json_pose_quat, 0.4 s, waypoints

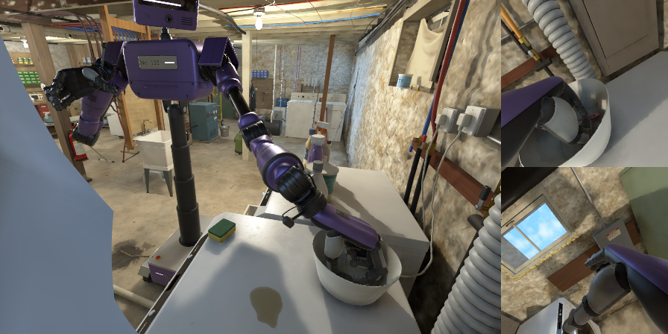R 608 14 1507, 44 82 -36, 88 -48 -3, 168, tips 26 -19 216, 37 182 218, 7 183 219, -22 184 213, -49 181 180. L 757 1100 1030, 13 21 -97, 5 -98 -21, 0, tips 30 -63 196, 31 -96 199, 11 -76 118, -18 -72 105, -38 -71 95. Camera 1301 957 1585, -88 -29 -38, -32 95 1
{"right": {"position": [0.608, 0.014, 1.507], "rotation": [0.299, -0.715, -0.412, -0.478], "gripper": 0.168, "thumb": [0.026, -0.019, 0.216], "index": [0.037, 0.182, 0.218], "middle": [0.007, 0.183, 0.219], "ring": [-0.022, 0.184, 0.213], "little": [-0.049, 0.181, 0.180]}, "left": {"position": [0.757, 1.100, 1.030], "rotation": [0.106, -0.992, -0.018, -0.069], "gripper": 0.000, "thumb": [0.030, -0.063, 0.196], "index": [0.031, -0.096, 0.199], "middle": [0.011, -0.076, 0.118], "ring": [-0.018, -0.072, 0.105], "little": [-0.038, -0.071, 0.095]}}

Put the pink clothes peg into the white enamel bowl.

{"right": {"position": [0.607, 0.014, 1.508]}, "left": {"position": [0.758, 1.093, 1.040], "rotation": [0.109, -0.991, -0.014, -0.069], "gripper": 0.001, "thumb": [0.030, -0.060, 0.196], "index": [0.031, -0.099, 0.199], "middle": [0.012, -0.076, 0.118], "little": [-0.037, -0.071, 0.095]}}
